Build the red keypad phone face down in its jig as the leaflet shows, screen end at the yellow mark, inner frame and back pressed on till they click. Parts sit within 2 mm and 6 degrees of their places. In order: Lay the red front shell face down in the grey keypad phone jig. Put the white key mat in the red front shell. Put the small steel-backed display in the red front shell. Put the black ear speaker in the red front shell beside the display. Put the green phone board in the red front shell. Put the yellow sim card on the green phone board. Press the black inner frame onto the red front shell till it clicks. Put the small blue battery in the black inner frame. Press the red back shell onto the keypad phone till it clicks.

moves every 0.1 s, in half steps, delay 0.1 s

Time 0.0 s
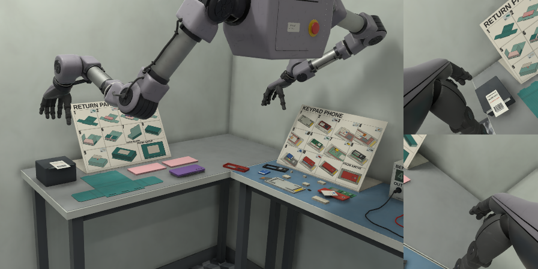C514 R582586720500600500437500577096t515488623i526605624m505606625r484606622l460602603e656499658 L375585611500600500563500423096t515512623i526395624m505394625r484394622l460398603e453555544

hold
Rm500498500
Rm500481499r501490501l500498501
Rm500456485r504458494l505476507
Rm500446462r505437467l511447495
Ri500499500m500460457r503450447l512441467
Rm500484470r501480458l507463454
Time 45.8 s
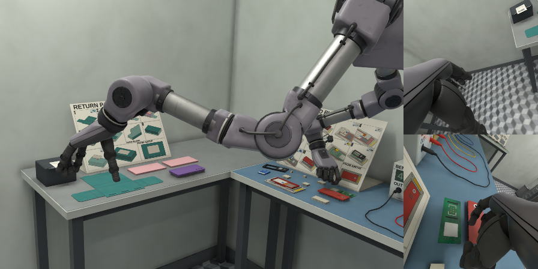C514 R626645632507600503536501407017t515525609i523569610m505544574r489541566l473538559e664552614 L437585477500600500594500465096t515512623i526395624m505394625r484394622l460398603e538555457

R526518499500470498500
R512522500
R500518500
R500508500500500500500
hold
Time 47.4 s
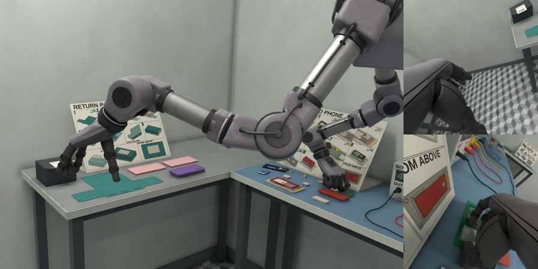C514 R632652632506600505558500418017t515525609i523569610m505544574r489541566l473538559e661557607 L437585477500600500594500465096t515512623i526395624m505394625r484394622l460398603e538555457

Ri499495500
Ri499495500
Rt500499499i500498498
Rt501502498i500496497m500500498r500500498l500500498
Rt501504498i500496497m500500497r500500497
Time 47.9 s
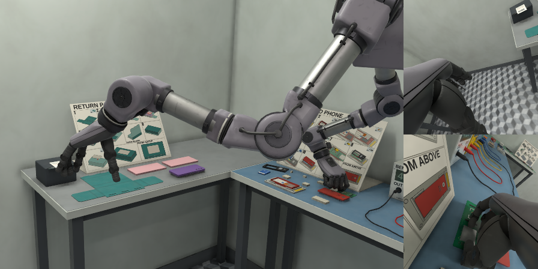C514 R632652632506600504558500418012t515527609i522564610m505544574r489541565l473538559e661557607 L437585477500600500594500465096t515512623i526395624m505394625r484394622l460398603e538555457

Rt501506498i500495498m500500497l500500497
Rm500500497r500500497
Rm500500497r500500497l500500498
Rm500500497l500500498
Rm500500497r500501497l500500498
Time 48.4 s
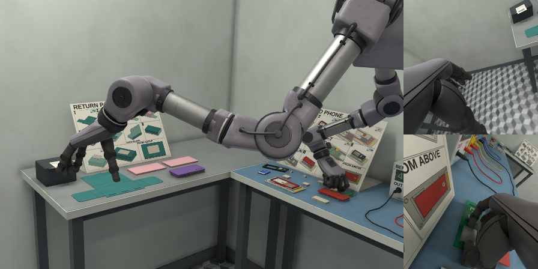C514 R632652632506600504558500418012t515527608i522564609m505544569r489541561l473538555e661557607 L437585477500600500594500465096t515512623i526395624m505394625r484394622l460398603e538555457

hold
R500490500m500500497r500501497l500501498
R500472500
R494458501502512500500m500500497r500501498l500501498
R486454502506534503500
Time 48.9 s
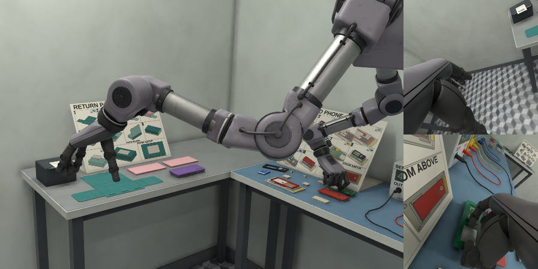C514 R632649632506600505557500418012t515527608i522564609m505544565r488542557l473539553e662556608 L437585477500600500594500465096t515512623i526395624m505394625r484394622l460398603e538555457

R473464503510560503500
R464476501514582504500m500501499l500501499
R455488502516594504500
R451492502514598502500
R449496502512602500500
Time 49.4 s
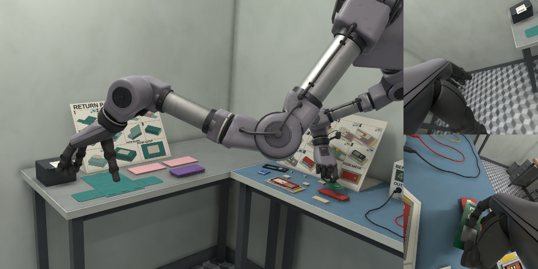C514 R624642633509599512498512401012t515527608i522564609m505545563r488543556l472540551e671545619 L437585477500600500594500465096t515512623i526395624m505394625r484394622l460398603e538555457

R451498504508602499500
R451500504506604499500
R453500506504602499500
R451502506502604500500
R453502506502604502500
